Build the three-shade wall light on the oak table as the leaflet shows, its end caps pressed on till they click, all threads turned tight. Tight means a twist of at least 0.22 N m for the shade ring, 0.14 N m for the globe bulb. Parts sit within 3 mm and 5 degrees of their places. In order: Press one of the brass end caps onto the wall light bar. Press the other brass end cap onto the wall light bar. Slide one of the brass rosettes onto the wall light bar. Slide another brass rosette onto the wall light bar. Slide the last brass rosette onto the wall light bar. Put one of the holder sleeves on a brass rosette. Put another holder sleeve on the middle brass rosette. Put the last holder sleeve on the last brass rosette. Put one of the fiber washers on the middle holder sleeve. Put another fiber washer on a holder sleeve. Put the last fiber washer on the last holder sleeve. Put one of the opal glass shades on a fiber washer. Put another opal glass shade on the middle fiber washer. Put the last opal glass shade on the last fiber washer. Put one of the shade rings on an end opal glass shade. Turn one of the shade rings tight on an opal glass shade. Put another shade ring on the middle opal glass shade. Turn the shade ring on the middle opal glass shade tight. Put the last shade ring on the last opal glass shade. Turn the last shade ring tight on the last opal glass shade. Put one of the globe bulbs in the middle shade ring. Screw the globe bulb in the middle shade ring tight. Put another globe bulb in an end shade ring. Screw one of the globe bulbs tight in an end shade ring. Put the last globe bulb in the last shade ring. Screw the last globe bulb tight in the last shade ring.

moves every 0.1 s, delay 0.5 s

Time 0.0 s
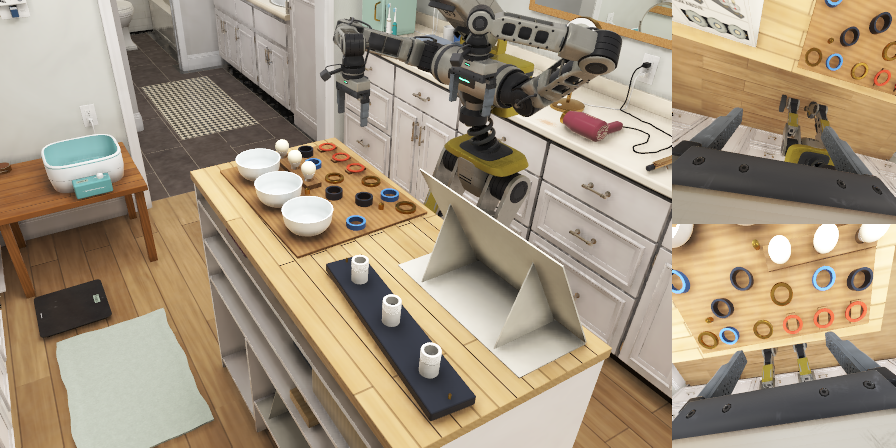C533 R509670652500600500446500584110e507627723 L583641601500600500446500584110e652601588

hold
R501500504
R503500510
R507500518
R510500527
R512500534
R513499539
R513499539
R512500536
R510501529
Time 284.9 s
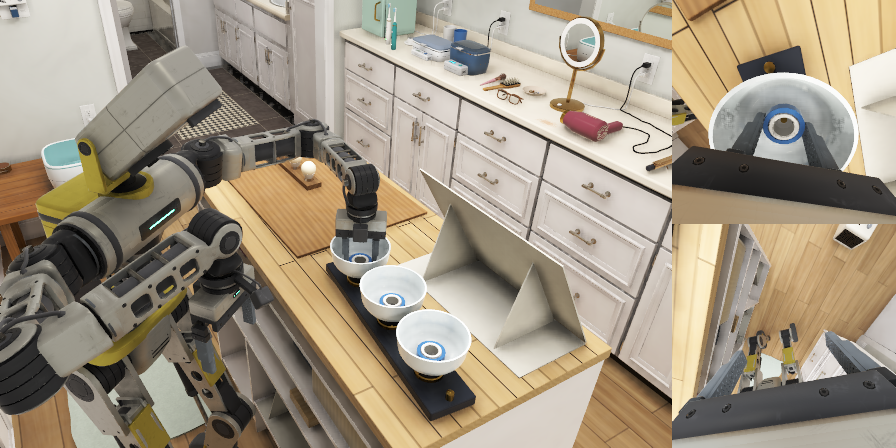C533 R455670420500600500460500408110e405630370 L512702516500600500598500481053e483654582

L499501500500555500500
L499501500500555500500
L499501500500556500500
L500501500500556500500
L500501500500552500500
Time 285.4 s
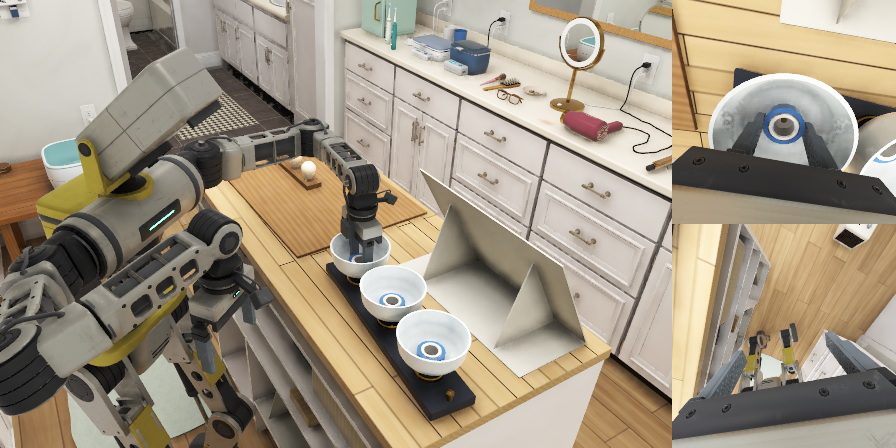C533 R455670419500600500460500408110e405630370 L512702516500600500532500405053e483653582

L500501500500533500500
hold
hold
hold
L500501500500498500510
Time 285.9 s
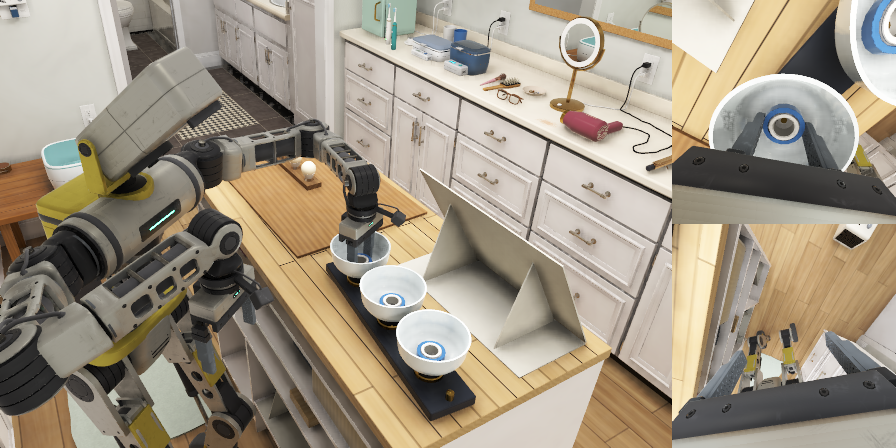C533 R455670419500600500460500408110e405630370 L512702516500600500434500425053e483654582

L500501500500493500508
L500500500500475500500e500498500
L500499500500457500500
L500500500500449500500
L500500500500447500500
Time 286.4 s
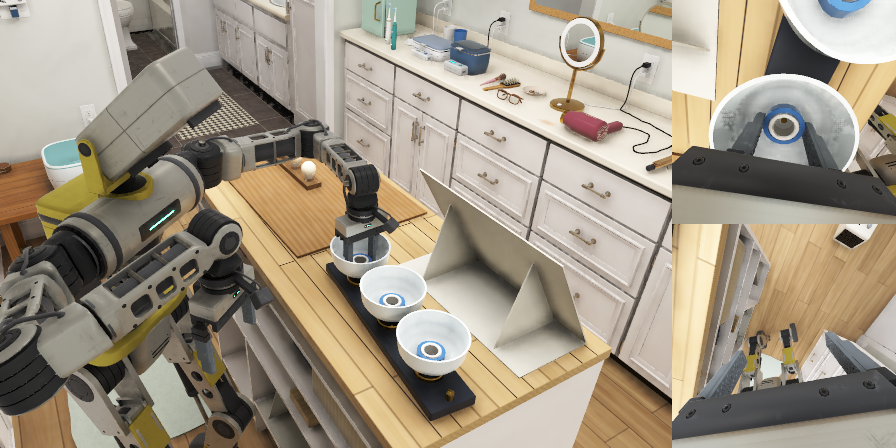C533 R455670419500600500460500408110e405630370 L512702516500600500416500447053e483654582

L500500500500447500500
L500500500500447500500e500496501
L500500500500447500500
L500499500500447500500
L500500500500448500500
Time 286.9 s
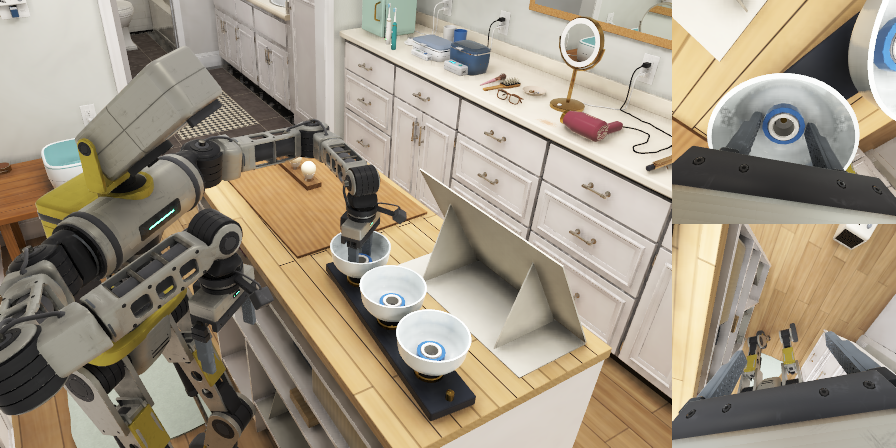C533 R455670419500600500460500408110e405630370 L512702516500600500465500406061e483654582

L500500500500448500500
L500500500499447500500
L500500500499447500500
L500500500500447500500
L500500500501447500500
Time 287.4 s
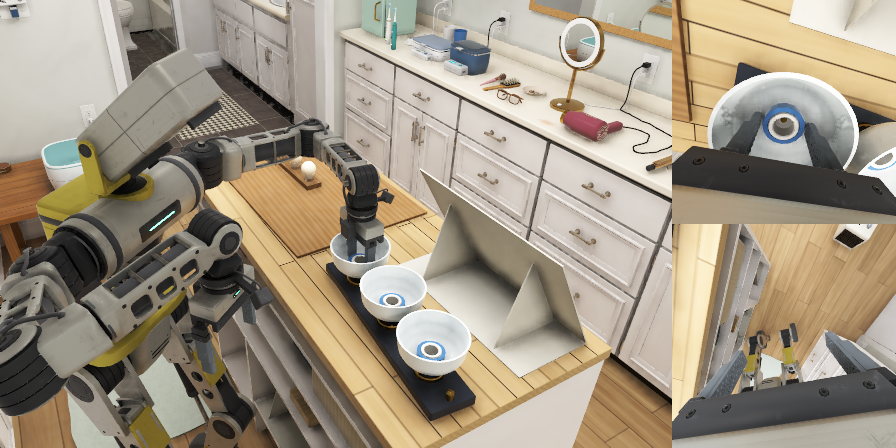C533 R455670419500600500460500408110e405630370 L512702516500600500560500420061e483653582

L500500500500448500500
L500500500500448500500e499497502
L500500500500447500500
L501500500500447500500
L500501500500447500500
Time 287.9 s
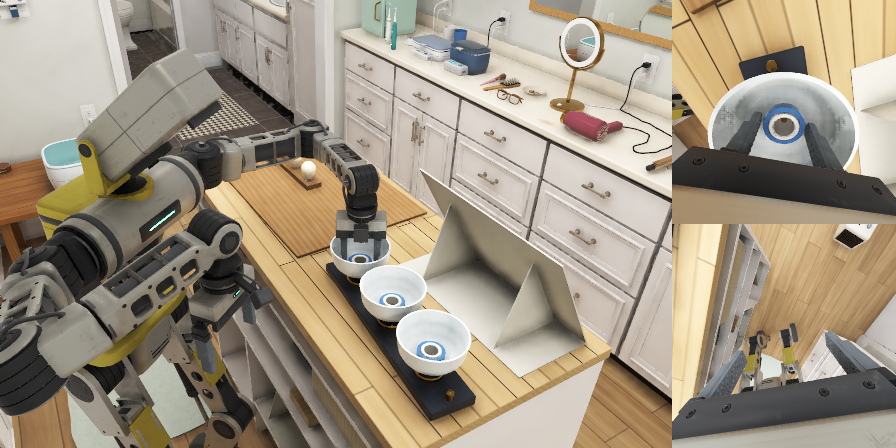C533 R455670419500600500460500408110e405630370 L512702516500600500600500506061e483654582

L500500500500447500500
L500499500500448500500
L500500500500448500500
L500500500500447500500
L500500500500447500500e500496501
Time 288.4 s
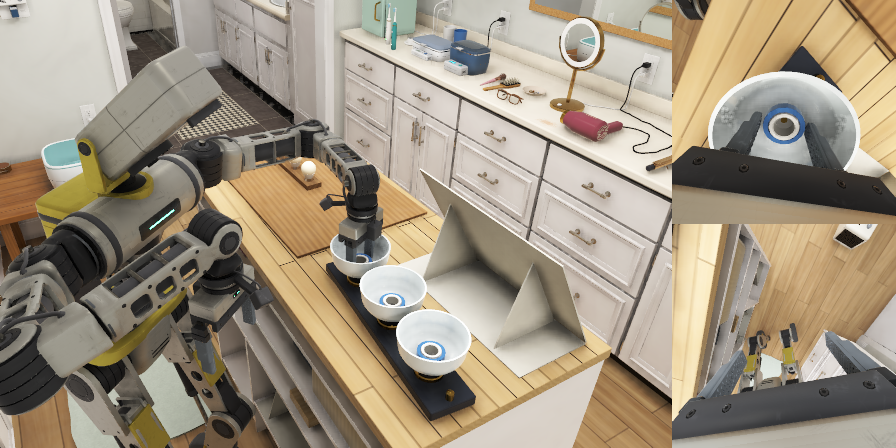C533 R455670419500600500460500408110e405630370 L512702516500600500550500587061e483654582

L500500500500447500500
L500500500500451500481
L499500500500468500500
L500500500500489500500
L500500500500518500500
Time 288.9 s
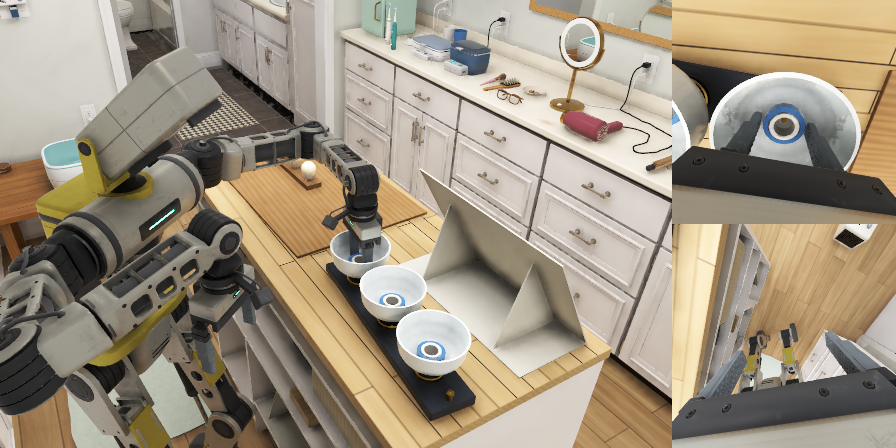C533 R455670419500600500460500408110e405630370 L512702516500600500455500589061e483655582

L500500500500542500500
L500500500500552500500
L500500500500554500500
L500500500500554500500
L500500500500554500500
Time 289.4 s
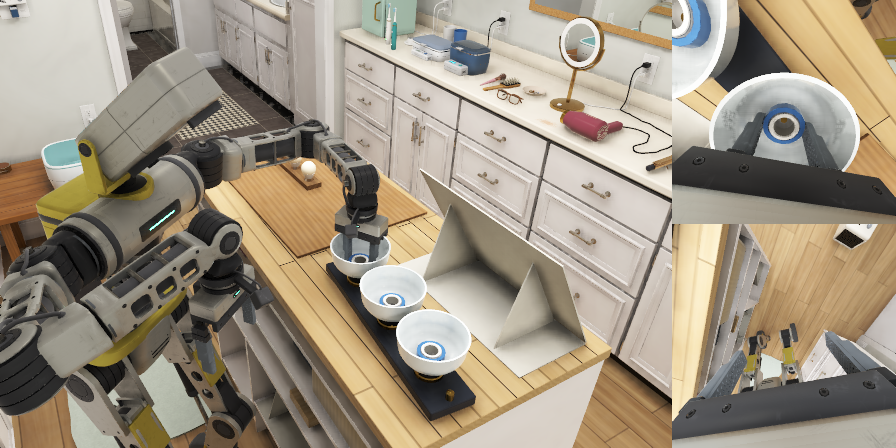C533 R455670419500600500460500408110e405630370 L512702516500600500415500553053e483654582

L500500500500554500500
L500500500500554500500e500498500
L500500500500554500500
L500500500500554500500
L500500500500554500500
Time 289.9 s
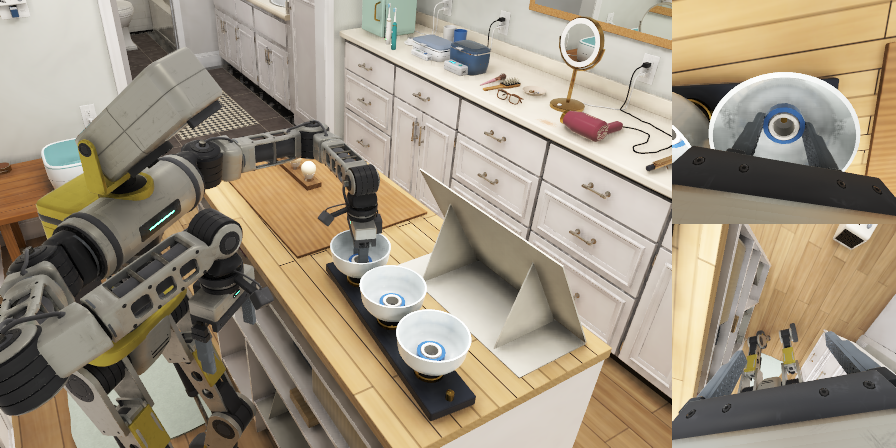C533 R455670419500600500460500408110e405630370 L512702516500600500496500600053e483655582

L500500500500554500500
L500500500500554500500e500496501
L500500500500554500500
L500500500500554500500
L500500500500554500500
